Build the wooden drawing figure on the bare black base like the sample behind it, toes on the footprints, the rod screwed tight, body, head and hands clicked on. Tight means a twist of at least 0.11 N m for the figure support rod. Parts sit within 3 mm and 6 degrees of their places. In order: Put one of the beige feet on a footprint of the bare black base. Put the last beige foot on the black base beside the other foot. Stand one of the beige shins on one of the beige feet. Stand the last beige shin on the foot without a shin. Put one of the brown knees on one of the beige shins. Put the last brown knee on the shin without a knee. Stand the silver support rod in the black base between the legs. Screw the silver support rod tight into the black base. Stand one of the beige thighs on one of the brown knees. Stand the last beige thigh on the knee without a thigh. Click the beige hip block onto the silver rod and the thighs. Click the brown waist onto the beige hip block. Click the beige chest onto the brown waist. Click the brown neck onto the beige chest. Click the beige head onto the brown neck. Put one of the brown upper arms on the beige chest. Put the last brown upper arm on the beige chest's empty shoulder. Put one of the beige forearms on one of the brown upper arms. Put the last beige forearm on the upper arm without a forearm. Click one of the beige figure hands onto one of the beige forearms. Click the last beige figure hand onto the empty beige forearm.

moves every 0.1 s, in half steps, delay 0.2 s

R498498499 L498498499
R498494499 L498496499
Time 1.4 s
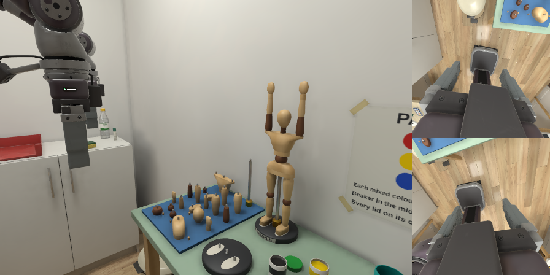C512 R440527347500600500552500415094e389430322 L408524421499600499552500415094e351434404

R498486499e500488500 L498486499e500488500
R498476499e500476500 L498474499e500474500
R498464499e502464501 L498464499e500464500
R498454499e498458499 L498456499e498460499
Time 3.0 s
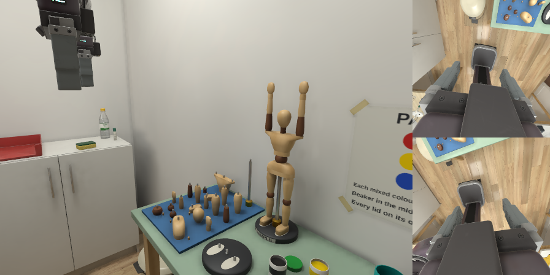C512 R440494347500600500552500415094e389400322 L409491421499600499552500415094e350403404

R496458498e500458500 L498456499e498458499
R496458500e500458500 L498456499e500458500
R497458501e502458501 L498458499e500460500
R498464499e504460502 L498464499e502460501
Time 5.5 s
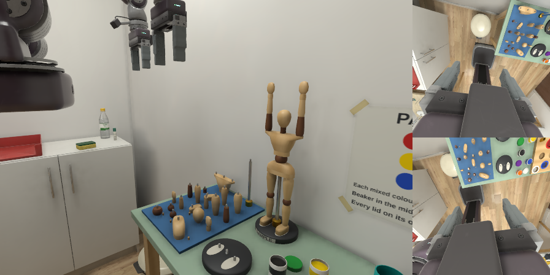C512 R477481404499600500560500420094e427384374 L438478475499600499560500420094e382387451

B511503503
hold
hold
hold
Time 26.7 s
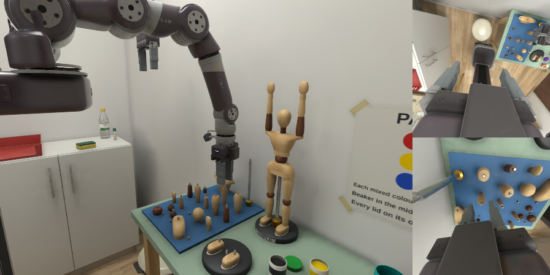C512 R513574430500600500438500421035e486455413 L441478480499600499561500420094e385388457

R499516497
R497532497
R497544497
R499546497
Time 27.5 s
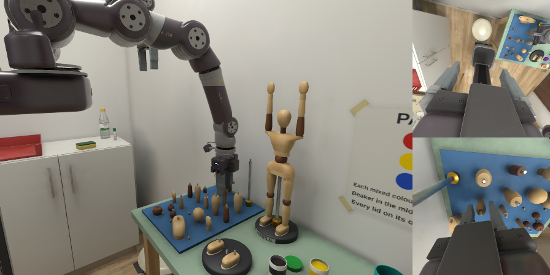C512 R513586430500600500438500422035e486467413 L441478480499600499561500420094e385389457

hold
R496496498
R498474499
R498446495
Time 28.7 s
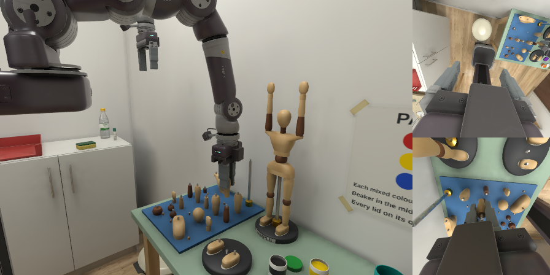C512 R514568404500600501439501420021e492445394 L441478480499600499561500420094e385389457

R497508386499498502500
R496508388498496499500
R495508392
R496510403497498501500
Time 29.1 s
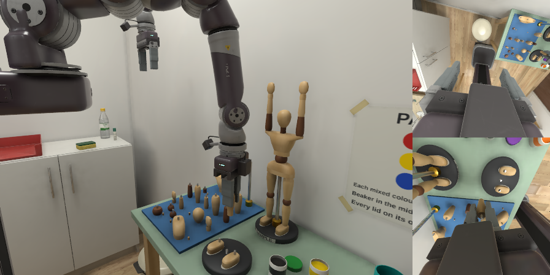C512 R514570380499600501441500419021e495446376 L441478480499600499561500420094e385389457

R498520436
R499526471
R497520492
R498508499
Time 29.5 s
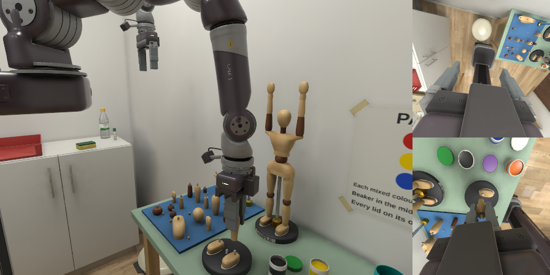C512 R514574364499600500442499418021e496451365 L441478480499600499561500420094e385389457

hold
hold
hold
hold
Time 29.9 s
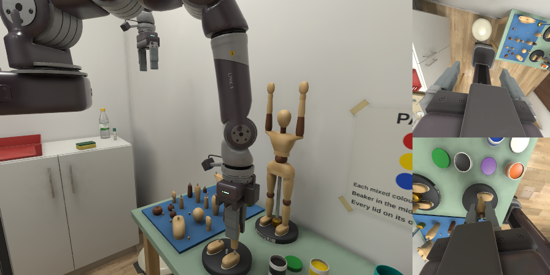C512 R514576363499600499442499418021e496452365 L441478480499600499561500420094e385389457

hold
R500502500
R501506498501500498500
R499510497
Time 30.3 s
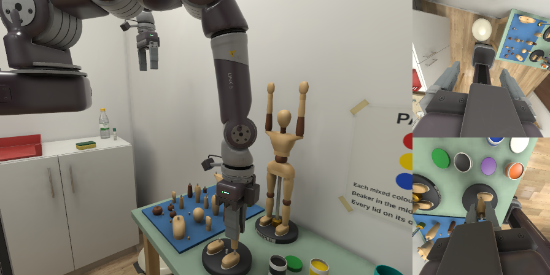C512 R514577363499600500442499418021e496452365 L441478480499600499561500420094e385389457

R498512499
R497508501
hold
hold
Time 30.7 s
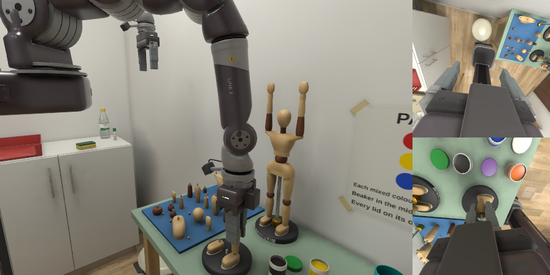C512 R514579363500600500442500418021e496455364 L441478480499600499561500420094e385389457

R498504499
R498512499500500500510
R498510499
hold
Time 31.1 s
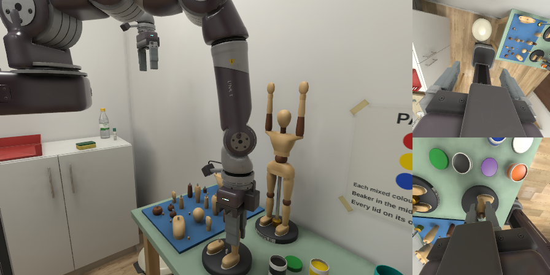C512 R514581363499600500442500418021e496456364 L441478480499600499561500420094e385389457

hold
R497492501
R497470501
R497444503500498500504
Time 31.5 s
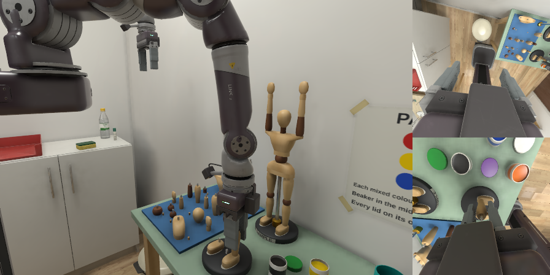C512 R514580363499600500442500418031e496456364 L441478480499600499561500420094e385389457

R492426520
R484422543500496500500
R475446572500492500500
R468476595500488500500
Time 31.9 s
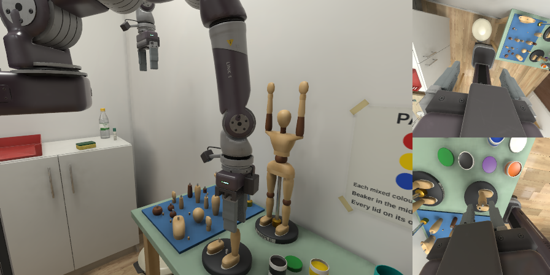C512 R513567367500600500444500417035e494443368 L441478480499600499561500421094e385389457

R463494606500488500500
R463500606502488501500
R463502606502488501500
R462504608500488500500
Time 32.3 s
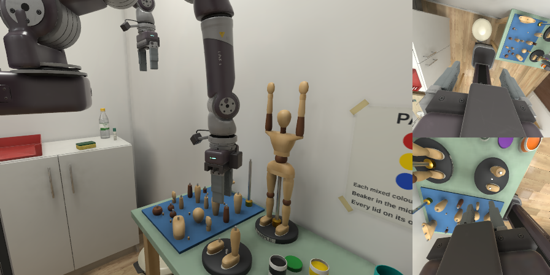C512 R506565388500600500451500413035e491439385 L441478480499600499561500420094e385389457

R462504608500488500500
R462504608502488501500
R462504608502488501500
R463506606500488500500
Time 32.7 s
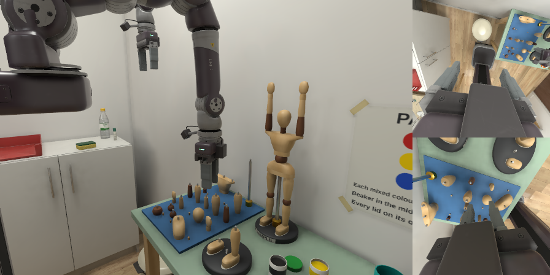C512 R497566413500600500460500409035e485440404 L441478480499600499561500420094e385389457

R465512602500488500500
R468520593502488501500
R478532560
R489538526
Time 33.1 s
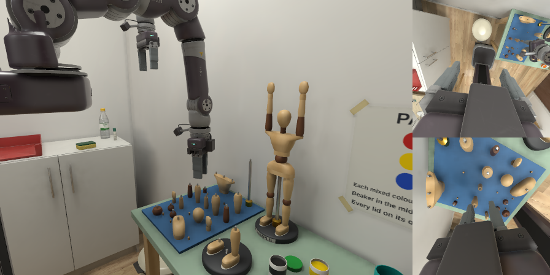C512 R491568431500600499467499406035e477444420 L441478480499600499561500420094e385389457

R496528505
R498512499
hold
hold
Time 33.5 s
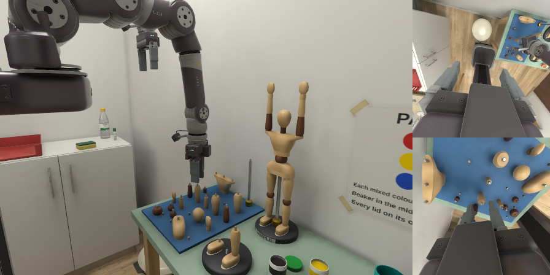C512 R490574434500600500468500405035e476450422 L441478480499600499561500420094e385389457

hold
hold
hold
hold
hold
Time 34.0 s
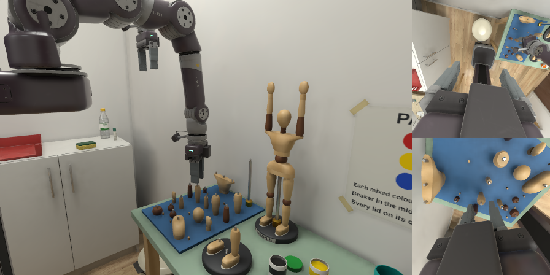C512 R490574435500600500468500405035e476450422 L441478480499600499561500420094e385389457

R501500498
hold
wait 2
R498514499
R499532497501500498500
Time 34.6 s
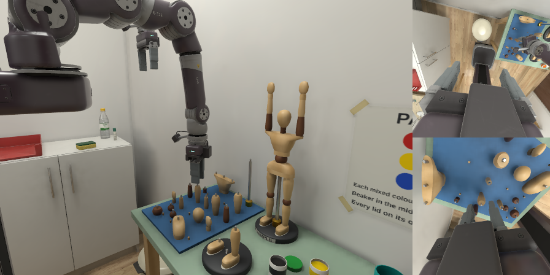C512 R490574434500600500468500405035e476450422 L441478480499600499561500420094e385389457

R497544497
R498548499
R498540499
R498528499
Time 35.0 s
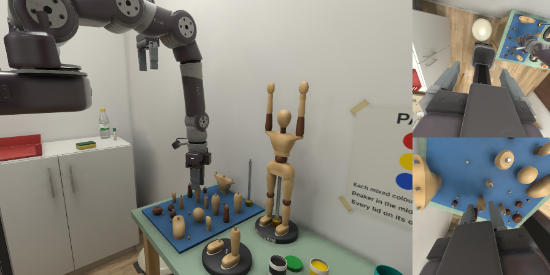C512 R490583434500600500468500405035e477459423 L441478480499600499561500420094e385389457

R498512499
R498502499
hold
R499498497500500500465
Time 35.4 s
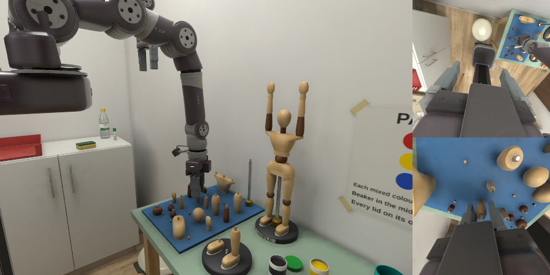C512 R490587434500600500468500405035e477462423 L441478480499600499561500420094e385389457

hold
hold
hold
R498486499
R498464499
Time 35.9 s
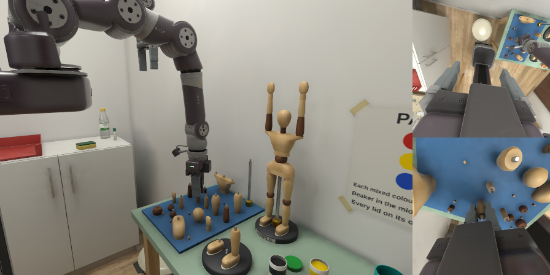C512 R490587434500600500468500405021e477462422 L441478480499600499561500420094e385389457

R499450480
R499448439
R500456409
R504466400
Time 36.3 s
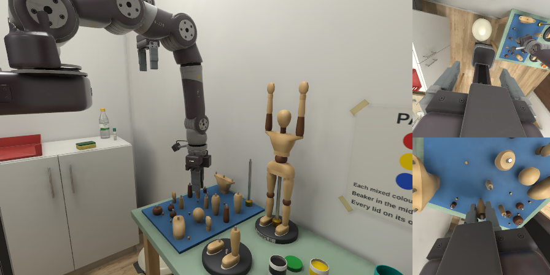C512 R490580431501600501468501405021e479453419 L441478480499600499561500420094e385389457

R509474400
R512482401499498502500e520484415
R521490403e515494411
R525494402
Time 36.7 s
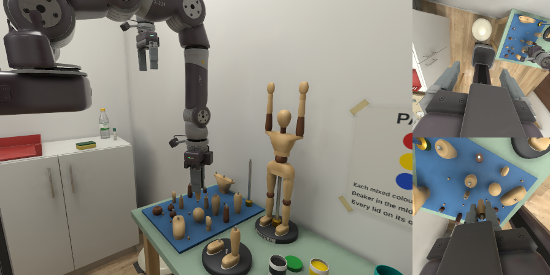C512 R492573408500600501468501405021e485446404 L441478480499600499561500420094e385389457

R533498403
R541500405
R542500407
R544502414
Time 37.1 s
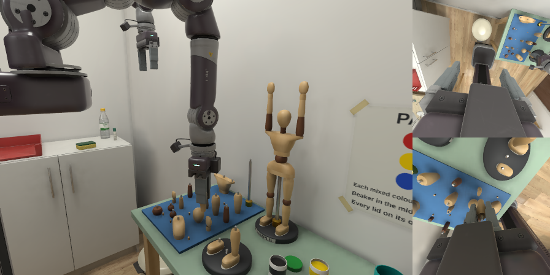C512 R499572387500600500468500405021e491446385 L441478480499600499561500420094e385389457

R535508436e512514444
R520520467e501526472
R508520490e496526490
R503512499e499516497
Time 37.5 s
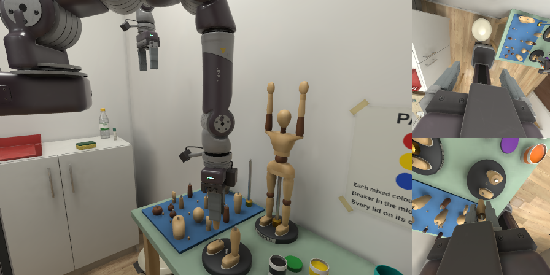C512 R505574374500600500468500405021e495449374 L441477480499600499561500420094e385388457

Re501506498
R497500501
hold
hold
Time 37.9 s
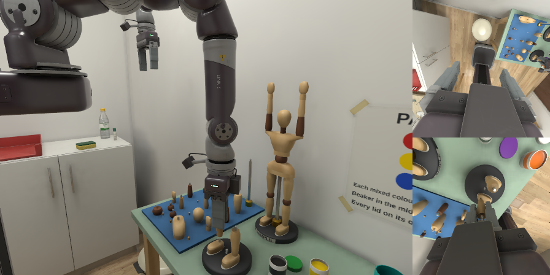C512 R506577374500600500468500405021e494451373 L441478480499600499561500421094e385388457

hold
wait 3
R497498501
hold
hold
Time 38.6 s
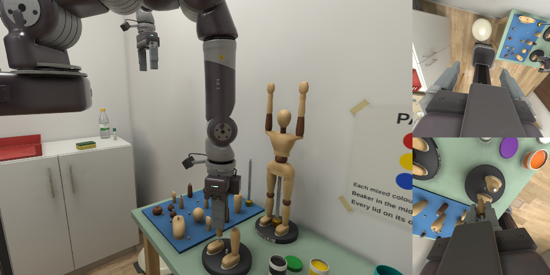C512 R506577374500600500468500405021e494451373 L441478480499600499561500420094e385388457

hold
R497500501497500501500
R499506502
R500510500496500500500
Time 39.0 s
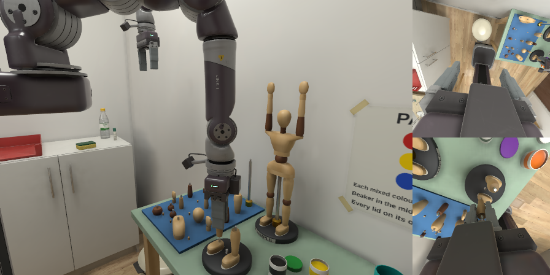C512 R506577374499600500468500405021e494451373 L441478480499600499561500420094e385388457

R498512499
hold
R496506500
hold
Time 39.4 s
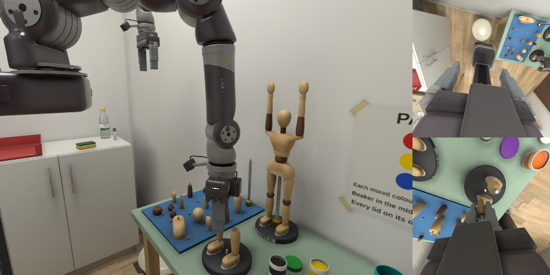C512 R506579374499600498468498405021e493453374 L441478480499600499561500420094e385388457

hold
R496498500
R496492500
R498490499
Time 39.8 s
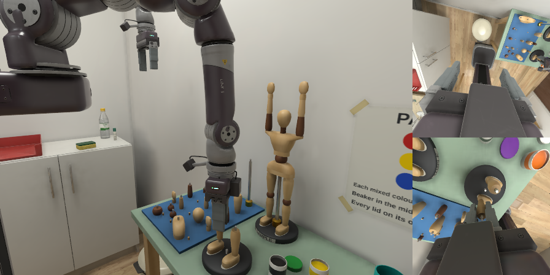C512 R506579374499600498468497405021e493453375 L441478480499600499561500420094e385389457

R498492499
hold
hold
hold
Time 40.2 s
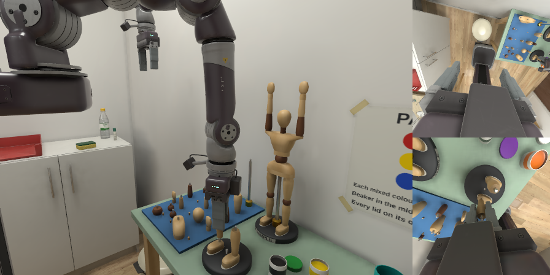C512 R506578374499600498468498405021e493452374 L441478480499600499561500420094e385388457

hold
R498500499499500497500
R496506498
R496510500
R497508501
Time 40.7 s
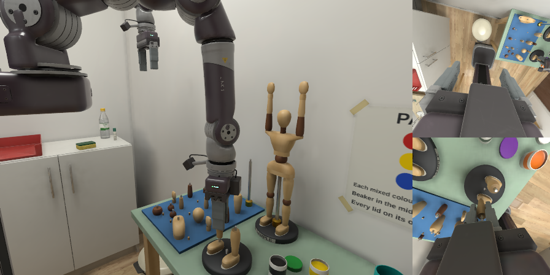C512 R506578374500600497468497405021e492453374 L441478480499600499561500420094e385388457

hold
hold
hold
R497504501
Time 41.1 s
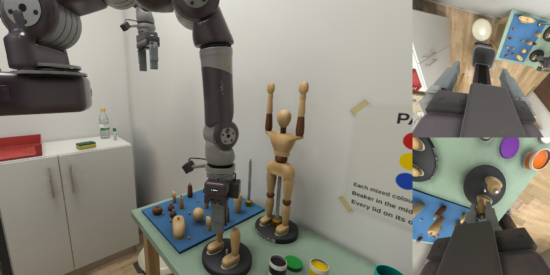C512 R506580374500600497468497405021e492454375 L441478480499600499561500420094e385388457

R497510501500500500510
R498508499
hold
hold
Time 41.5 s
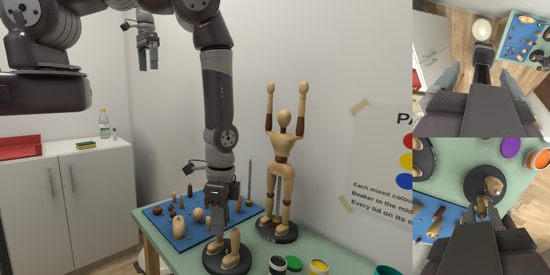C512 R506582374500600497468497405031e492456375 L441478480499600499561500420094e385388457

R497494501
R497472501
R494446504500502500500
R482432518500510500500
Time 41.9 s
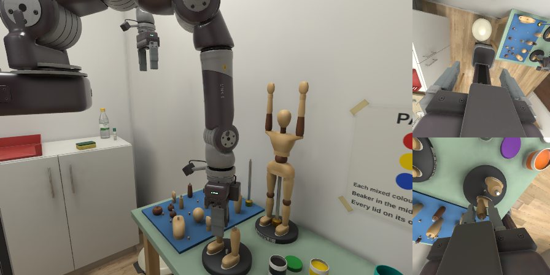C512 R506578374500600497468497405031e492454375 L441478480499600499561500420094e385388457

R466436536501520498503
R452464549501528498500
R443496559502534501500
R440516562502538501500
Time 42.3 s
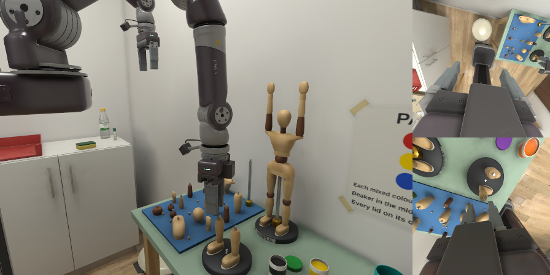C512 R500568380501600498456498410034e486443380 L441478480499600499561500420094e385388457

R440522562502538501500
R438524561502536501500
R438526561503536499500
R438526561503536499500
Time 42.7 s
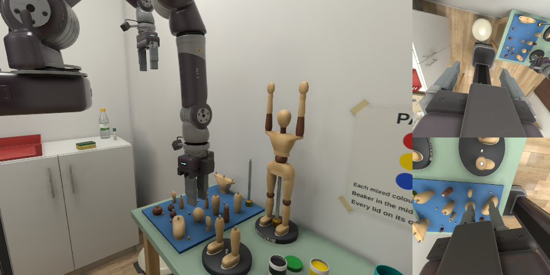C512 R488572393500600498434499425034e476447390 L441478480499600499561500420094e385388457

R440526562503536499500
R441528560503536499500
R445532555502534501500
R461538536502522501500
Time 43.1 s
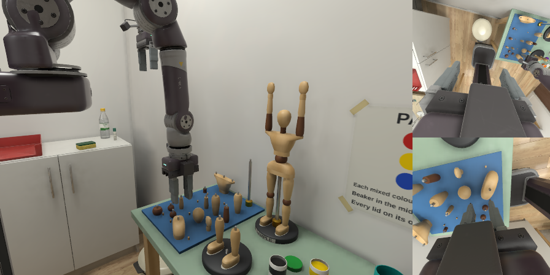C512 R476578406501600499416500445034e464453400 L441478480499600499561500420094e385388457

R481540516502510501500
R492528503
hold
R498502499
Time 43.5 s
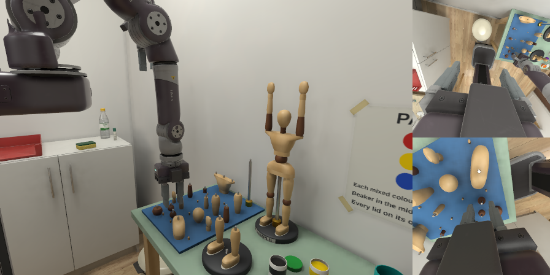C512 R472586411500600499411499455034e462460405 L441478480499600499561500420094e385388457

hold
hold
R498498499
hold
hold
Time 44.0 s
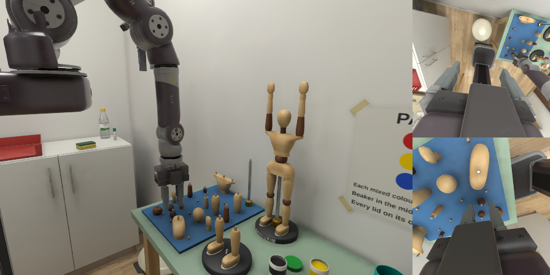C512 R471586411500600500411500454034e463460405 L441478480499600499561500420094e385388457

hold
R499498497
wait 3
R498518499
R498538499
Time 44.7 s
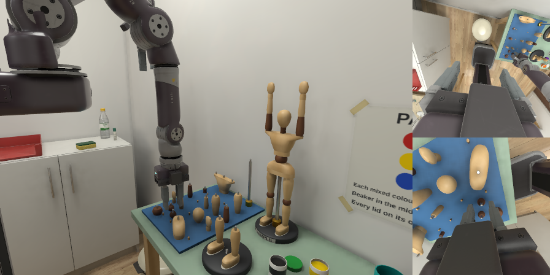C512 R471586411500600500411500454034e463460405 L441478480499600499561500420094e385388457

R498542499
R498532499
R496518498
hold
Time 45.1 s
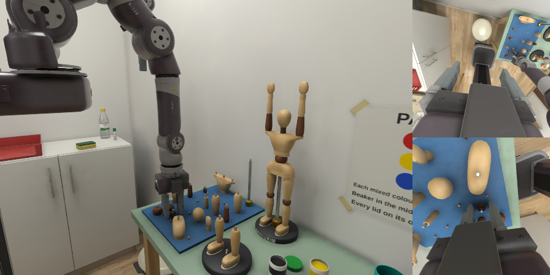C512 R471594411500600499411499455034e463468405 L441478480499600499561500420094e385388457

R498498499501500498500
R500498500501500498466
R500498500e507498503
hold
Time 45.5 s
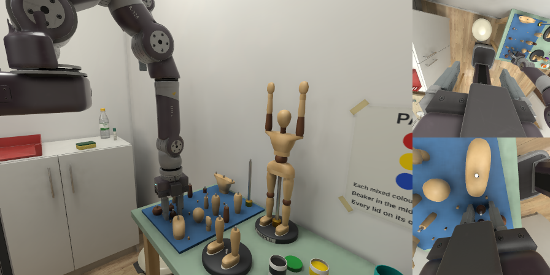C512 R471595411500600500411500455020e463469404 L441478480499600499561500420094e385388457

hold
hold
hold
hold
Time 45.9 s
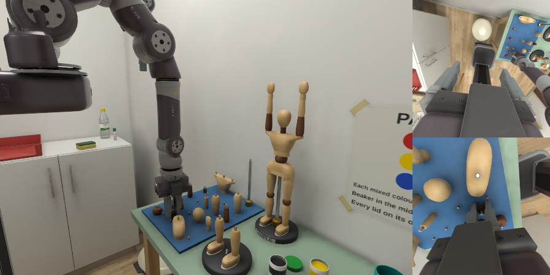C512 R472595411500600500411500454019e464469405 L441478480499600499561500420094e385388457

R498490499
R498468499e487472490 Le502502501
R508448490e491452481 Le499502502
R531440461500494500500e514446460 Le501502498
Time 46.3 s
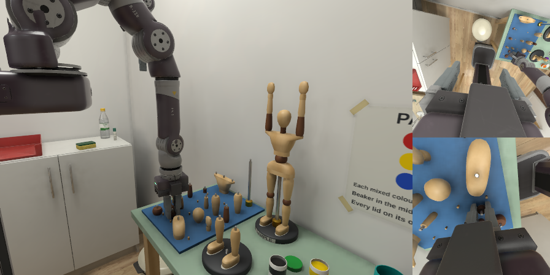C512 R472590411501600500411501454019e462466404 L441478480499600499561500420094e385388457

R553442435499488502500e531448439 Le499502502
R563448424499486502500
R566452423500486500500
R564454423498486499500
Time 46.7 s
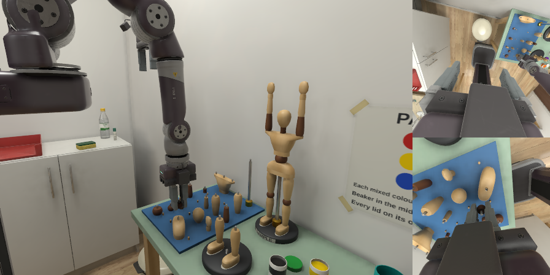C512 R481580400500600501414501448019e467455393 L441478480499600499561500420094e385389457

R564456423498486499500
R562460422497486501500
R565462421497486501500
R566468419498486499500
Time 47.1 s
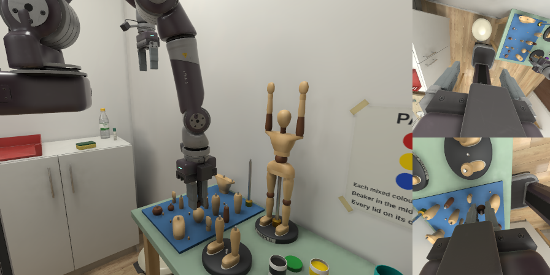C512 R495571385500600501420501440019e472448380 L441478480499600499561500420094e385389457

R566474419498486499500
R564480423498486499500
R553490433498488499500
R532510459498492499500
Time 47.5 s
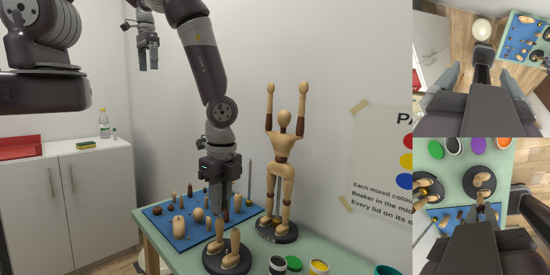C512 R509566368500600501427501432019e476447369 L441478480499600499561500420094e385389457

R511522483
R502516496
R500504500
R497500501
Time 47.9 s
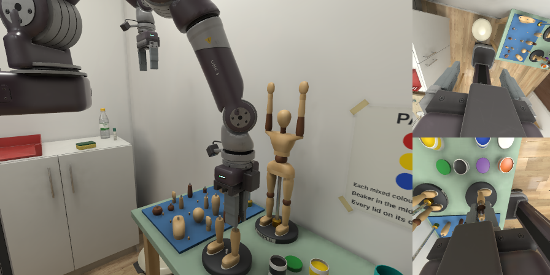C512 R514569363500600500429500430019e479451366 L441478480499600499561500420094e385389457

hold
hold
R496502498
R496506498
R497510501
